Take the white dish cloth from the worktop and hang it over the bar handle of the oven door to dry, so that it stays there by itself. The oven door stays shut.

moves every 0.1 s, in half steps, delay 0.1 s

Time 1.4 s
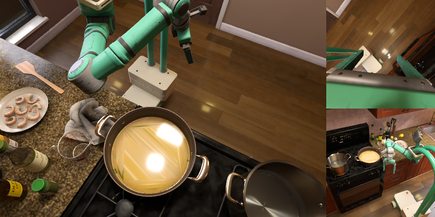C561 R533666420529593522511519403128e437638358

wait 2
R498500496
R496500491500502500500
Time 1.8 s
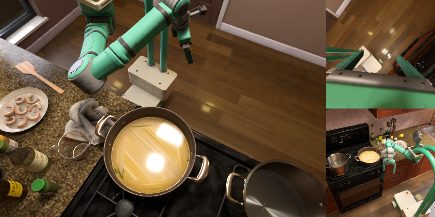C561 R533666420529593522511519403128e437638358

R495500485499504498500
R493500479499506498500e475498498
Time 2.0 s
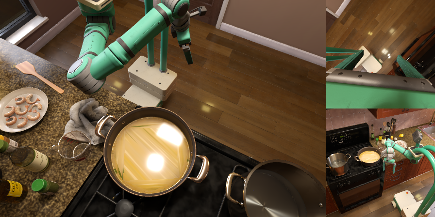C561 R533666419529593522510519402128e436638358

R490500474501506497500e466496498
R486500469501508497500e460498499
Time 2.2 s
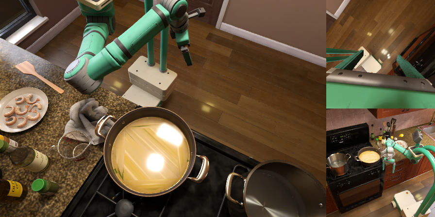C561 R532666417531593521508519402128e434638358

R483500464498508496500e455498499
R481502458498510496500e450498501
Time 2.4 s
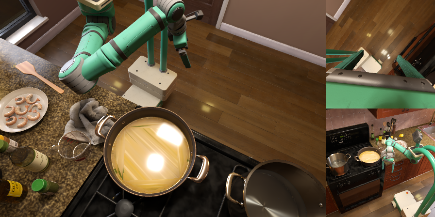C561 R531666413532592520505519402128e430638358

R478502453500512496500e442498503
R474502448500512496500e435498503
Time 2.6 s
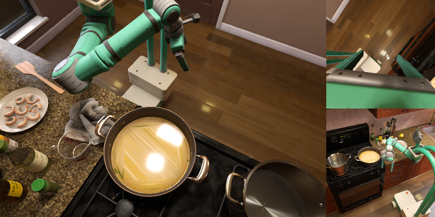C561 R529666408534592518502519402128e424638358

R470500445497514495500e431498508
R464502442497516495500e427498509
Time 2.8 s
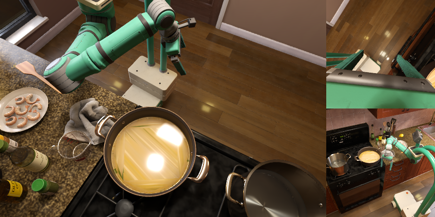C561 R526666403537591517498519402128e417638358

R461502439497516495500e423498514
R457502436497516495500e418498518
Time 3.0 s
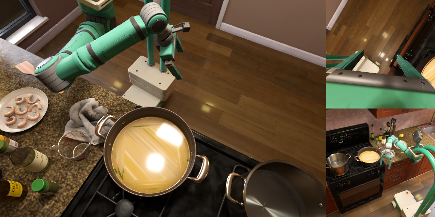C561 R522667396540591513492518402128e410638359

R453502436497518495500e414496524
R446502435497518493500e411496528
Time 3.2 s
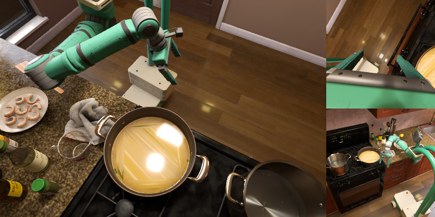C561 R517667389543590510486517402128e401637361

R440500433497518493500e409498533
R436500433495520494500e408496540
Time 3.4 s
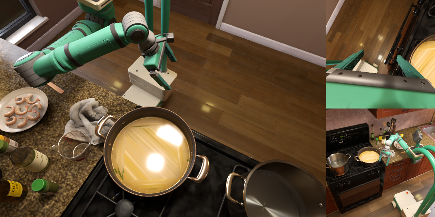C561 R511667382546589506480517403128e391637364

R432502434495522494500e409496546
R427502437496522495500e409496551
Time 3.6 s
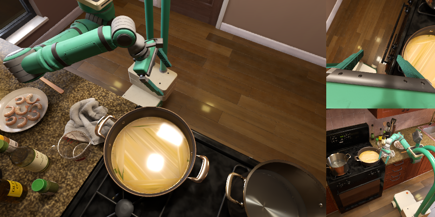C561 R504667375548588501473516405128e381637368

R423500439496520495500e411496556
R419500443493520494500e412496563
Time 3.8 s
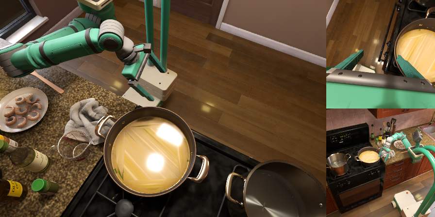C561 R496667368550587496466515407128e371637373

R415502445493522494500e414496571
R412502448493522494500e418496575
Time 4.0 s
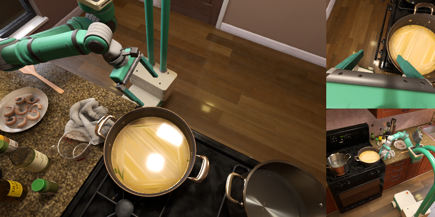C561 R487667362551585490459514410128e362637380

R409500452494522496500e424496579
R406500458494522496500e428496582
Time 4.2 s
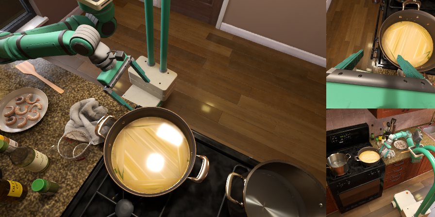C561 R478668356552584484452513413128e353636388

R406502464492522497500e432496586
R406500468492522497500e438496590
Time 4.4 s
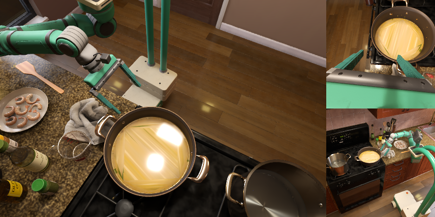C561 R467668352552582477446511417128e345636397

R405500471492520497500e445496591
R405500476492520497500e450496592
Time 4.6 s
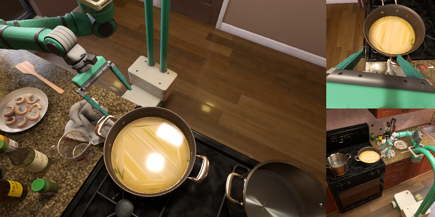C561 R457668349551581471439510421128e338636406

R408500483493520499500e457496593
R408500487493520499500e462496590
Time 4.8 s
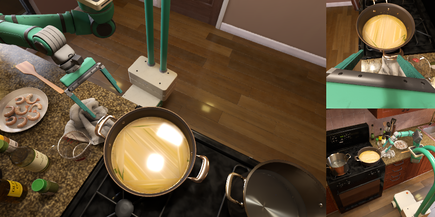C561 R447668346550579465434508426128e332636416

R412500490493520499500e469496589
R414500496493518499500e474496587
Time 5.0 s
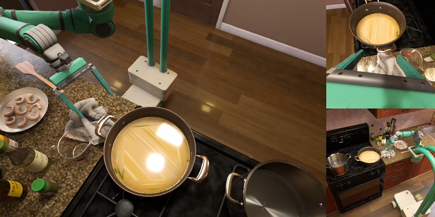C561 R437668345547578459428507431128e328636426

R420500499494516501500e480496584
R423498500494516501500e484496580
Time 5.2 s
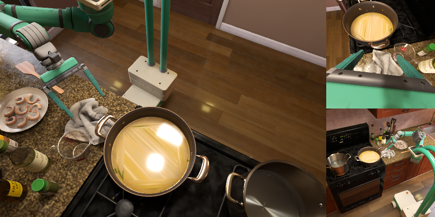C561 R428668345545577454424505435128e325636436

R428500502496516500500e487496577
R432500505496514500500e491496575
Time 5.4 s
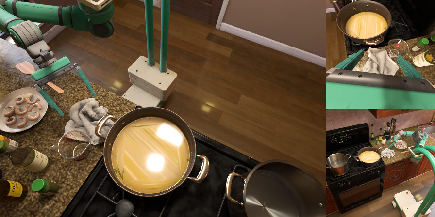C561 R420668345542576450420504440128e323635444

R437500507494512501500e494496569
R442498509494512501500e496496563
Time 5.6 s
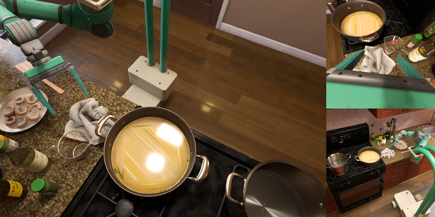C561 R413668345540575446418503444128e322635452

R450498510496512500500e499498555
R456500509498510501500e499496547
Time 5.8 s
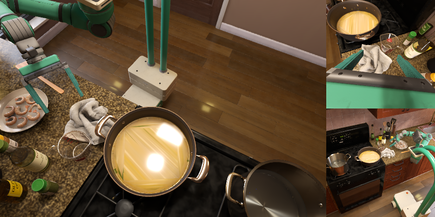C561 R407668346537573443415502447128e321635459

R461500507498508501500e501496541
R468500506496508502500e502498537
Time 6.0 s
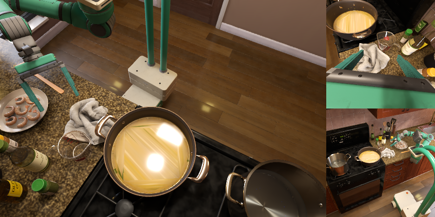C561 R402668347535573441413501450128e321635465

R475498507e503498530
R479498507498504501500
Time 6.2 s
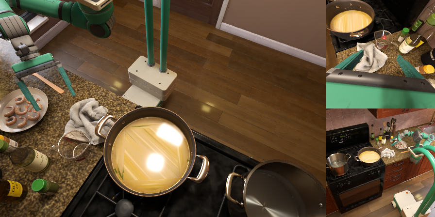C561 R399668347533572439412500452128e321635468

R486500509500504500500
R495500504
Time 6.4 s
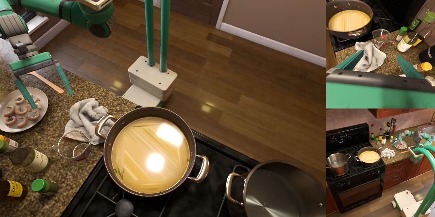C561 R396667349532572438411500454128e322635472

R501500497500500500500
hold
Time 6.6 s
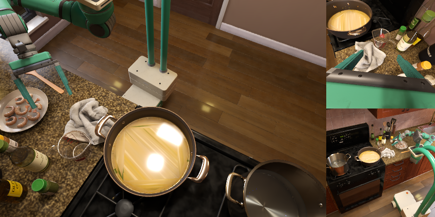C561 R396667349532572438411500454128e322635473

hold
R499500498
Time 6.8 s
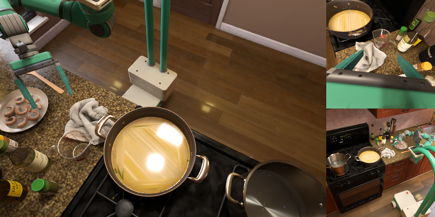C561 R397667349532572438411500454128e322635472

R497502499500500500460
R498516492500500500460
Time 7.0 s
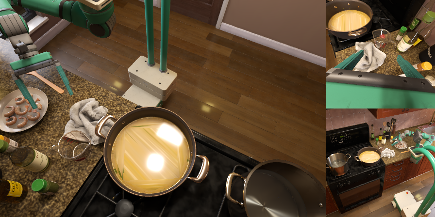C561 R397667349532572438411500454128e322635472

R501532484499500498460
R504552476497498499465
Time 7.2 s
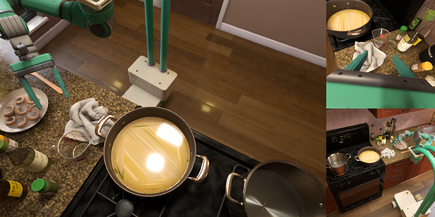C561 R397670348532572438411500454088e321635472

R504566470497496499500
R506576464497496497500
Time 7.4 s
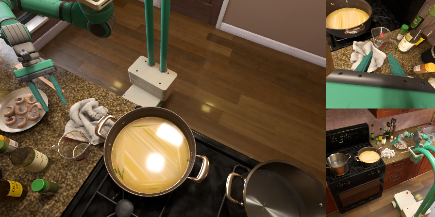C561 R397676345533571438412500453060e321638470

R507578464497498497500
R508578465496498500500
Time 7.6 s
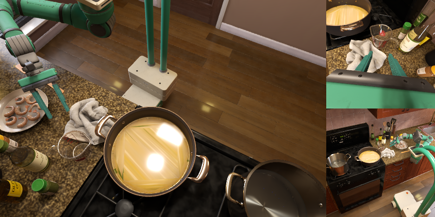C561 R398685341535570438412501452060e319643466

R507578468496496500500
R505574473
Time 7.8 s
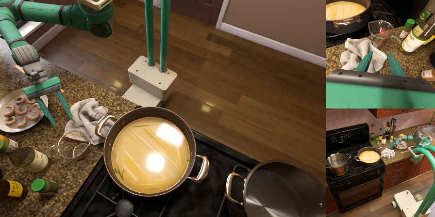C561 R399693337535569437413500451060e318648462

R505566478
R505554487
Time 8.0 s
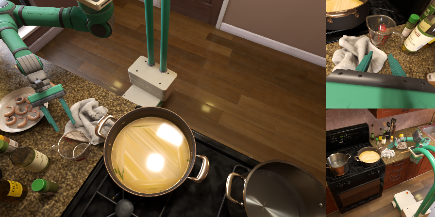C561 R399701334536568437413500450060e318654459

R503546492500500500500
R503534497
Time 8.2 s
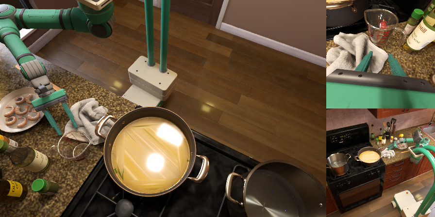C561 R400706333536568437413500450060e317658457

R501522497
R499510498
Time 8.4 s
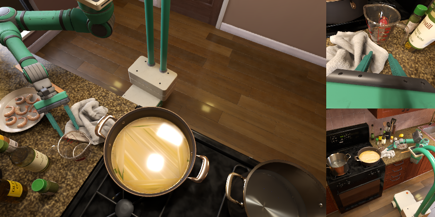C561 R400710333537568437413500450060e317661456

R500504500
R500500500
